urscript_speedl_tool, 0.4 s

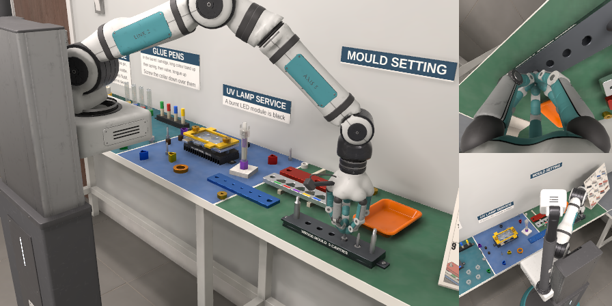R 282 577 971, 0 100 0, 72 0 69, 2, tips 0 -9 145, 8 -3 146, 5 7 145, -5 7 145, -9 -3 146. Base. Camera 633, 0 37 93, 100 -1 0

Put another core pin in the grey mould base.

speedl(in_tool([0.001, 0.000, 0.021, 0.00, 0.00, 0.00]), a=5)
rq_move(255)
set_thumb([0.000, 0.000, 0.000])
set_index([0.000, 0.000, 0.000])
set_middle([0.000, 0.000, 0.000])
set_ring([0.000, 0.000, 0.000])
set_little([0.000, 0.000, 0.000])
set_base([0.000, 0.000, 0.000])
